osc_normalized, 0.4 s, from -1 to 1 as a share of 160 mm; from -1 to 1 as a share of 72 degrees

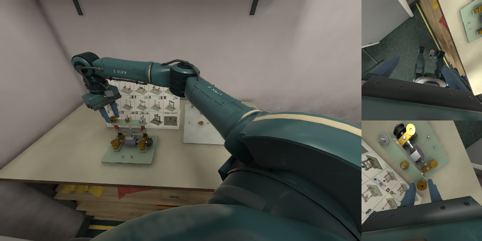R 581 -110 1007, 0 1 -100, -34 94 1, 31. L 305 177 1165, 0 0 -100, 0 -100 0, 110. Base. Head -42 40. Camera 92 -57 1322, 57 -51 -64, -67 -74 0

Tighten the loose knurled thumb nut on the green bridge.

[-0.002, 0.000, 0.001, 0.001, 0.000, -0.298, 0.99, 0.000, 0.000, 0.000, 0.000, 0.000, 0.000, -1.00, 0.000, 0.000, 0.000, 0.000, 0.000]
